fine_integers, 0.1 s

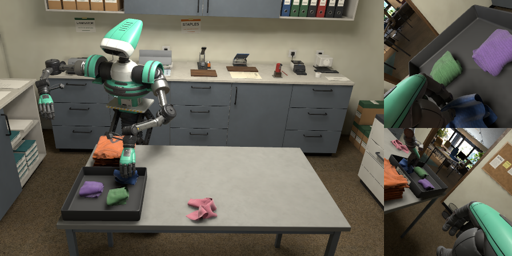R 474 -249 218, 24 21 -95, 71 64 31, 26, tips 15 26 125, 21 68 125, 4 68 125, -13 68 122, -28 70 110. L 659 296 63, -2 -1 -100, -96 -27 2, 0, tips 16 -43 123, 23 -57 125, 5 -56 125, -13 -52 122, -28 -53 109. Base. Camera 1909 976 1012, -87 -24 -44, -28 96 3
47448,-24937,21803,12114,27200,4345,2635,1501,2629,12467,2118,6770,12532,394,6757,12501,-1256,6788,12153,-2805,6991,10952,65943,29568,6324,24900,-18827,-93,0,1579,-4316,12257,2299,-5744,12522,454,-5586,12483,-1273,-5206,12167,-2791,-5329,10933,0,0,0

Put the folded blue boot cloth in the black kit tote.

47456,-24954,21798,12113,27202,4347,2658,1492,2608,12478,2121,6775,12531,389,6821,12506,-1261,6856,12159,-2794,7016,10950,67092,29918,5304,24833,-18787,-214,0,1821,-6777,11000,1958,-4173,11841,475,-4822,12130,-1266,-5155,12145,-2786,-5325,10934,6,-14,-1
